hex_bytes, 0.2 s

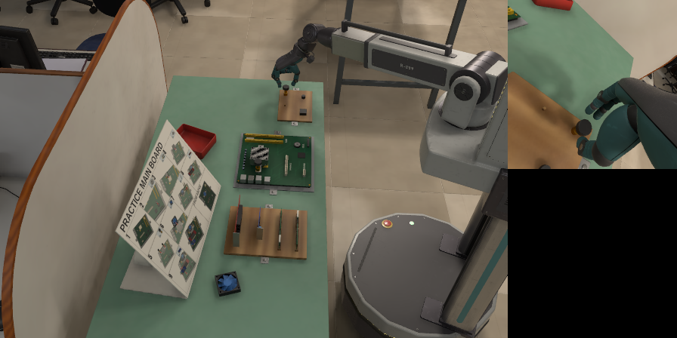R 122 1162 1625, 9 100 -1, -99 9 8, 36, tips 15 22 122, 24 73 123, 7 74 122, -9 32 78, -18 32 70. Base. Camera 1228, 0 71 71, 100 0 0

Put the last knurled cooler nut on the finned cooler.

7FC81C8918007FD7EE9BD800800800800800800800800800800800800800800800800800800
